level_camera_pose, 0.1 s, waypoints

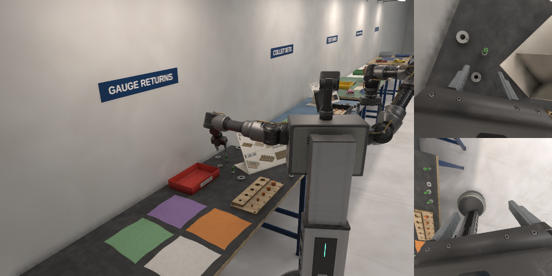R 954 563 1778, 0 100 0, 99 0 -16, 110. L 64 850 2064, 19 91 38, 90 -1 -44, 60. Base. Camera 985, -2 34 94, 100 5 0
R739641695500600500599500484110 L516712766519591538590499456060 B500500500

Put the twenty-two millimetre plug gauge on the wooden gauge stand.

L521718773519590538590500457060 B501500500
